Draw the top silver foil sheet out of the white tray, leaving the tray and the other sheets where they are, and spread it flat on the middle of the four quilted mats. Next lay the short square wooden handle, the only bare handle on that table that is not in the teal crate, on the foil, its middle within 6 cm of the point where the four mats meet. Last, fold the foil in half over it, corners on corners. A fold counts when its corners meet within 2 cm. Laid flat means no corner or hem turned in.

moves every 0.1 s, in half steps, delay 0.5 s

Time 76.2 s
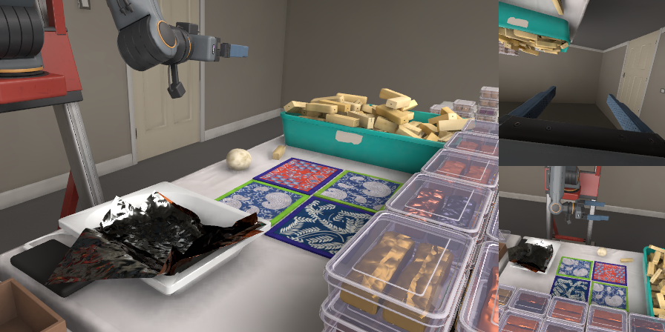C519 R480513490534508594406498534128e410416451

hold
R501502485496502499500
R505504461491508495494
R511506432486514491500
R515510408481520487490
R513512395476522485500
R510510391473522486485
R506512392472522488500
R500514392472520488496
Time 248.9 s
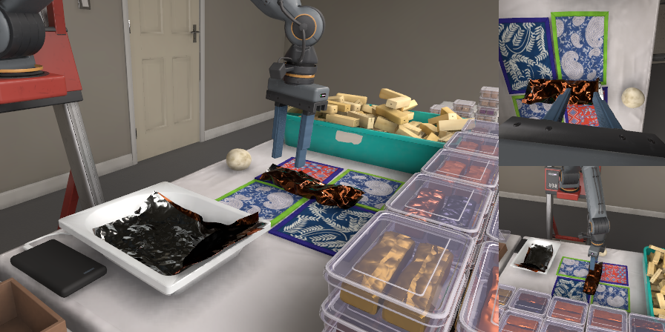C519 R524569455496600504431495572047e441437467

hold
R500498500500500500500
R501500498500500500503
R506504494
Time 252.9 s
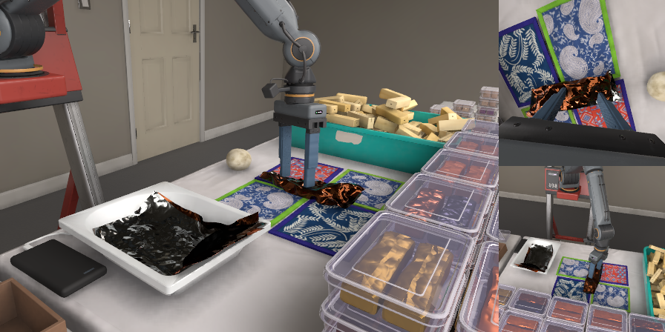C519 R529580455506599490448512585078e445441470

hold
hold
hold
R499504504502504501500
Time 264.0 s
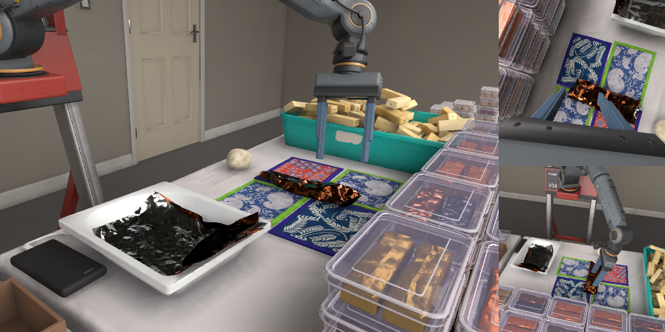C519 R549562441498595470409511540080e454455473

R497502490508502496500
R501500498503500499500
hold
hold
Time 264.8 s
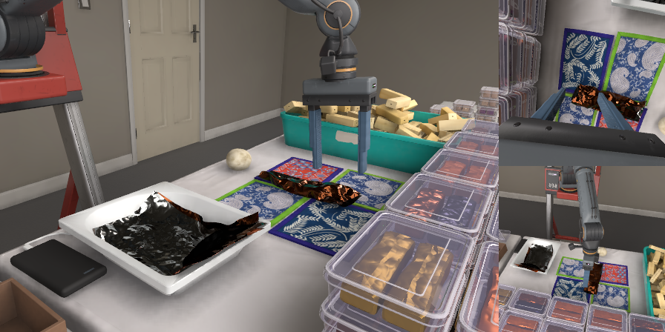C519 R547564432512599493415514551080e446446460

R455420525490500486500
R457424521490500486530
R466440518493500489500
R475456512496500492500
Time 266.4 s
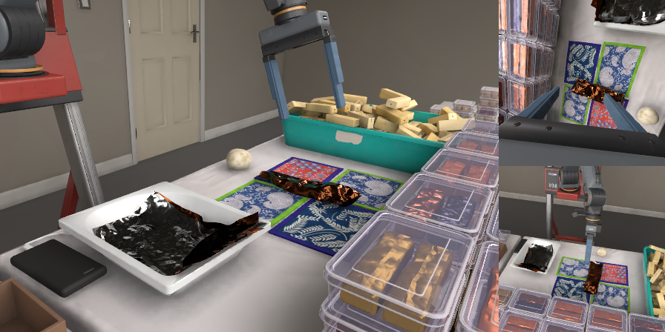C519 R532537439529594483419534549110e420418469

hold
hold
hold
hold
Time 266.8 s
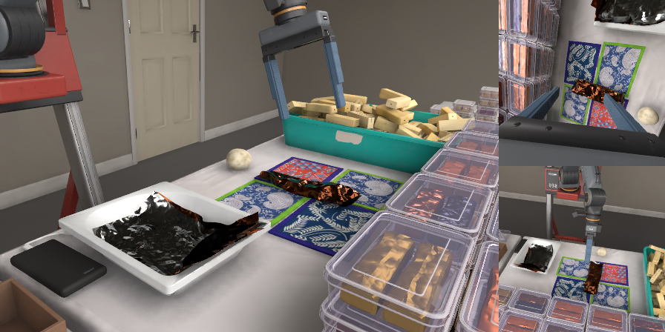C519 R532537439529594483419534549110e420418469

done
